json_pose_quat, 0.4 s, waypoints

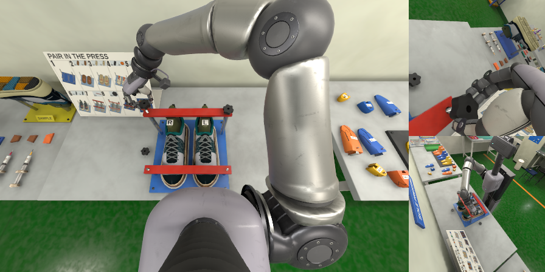R 406 212 1059, 0 0 -100, -33 94 0, 29, tips 13 16 105, 20 58 105, 5 58 105, -9 36 47. Base. Head 0 66. Camera 110 1 1442, 41 0 -91, 0 -100 0
{"arm": {"position": [0.406, 0.212, 1.059], "rotation": [0.001, -0.166, 0.986, -0.001], "gripper": 0.029, "thumb": [0.013, 0.016, 0.105], "index": [0.020, 0.058, 0.105], "middle": [0.005, 0.058, 0.105], "ring": [-0.009, 0.036, 0.047]}, "base": [0.000, 0.000, 0.000], "head": [0.000, 1.151]}

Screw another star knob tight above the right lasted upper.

{"arm": {"position": [0.405, 0.218, 1.049], "rotation": [0.001, -0.170, 0.985, 0.002], "gripper": 0.015, "thumb": [0.014, 0.037, 0.099], "index": [0.019, 0.049, 0.103], "middle": [0.004, 0.047, 0.102]}, "head": [0.002, 1.150]}
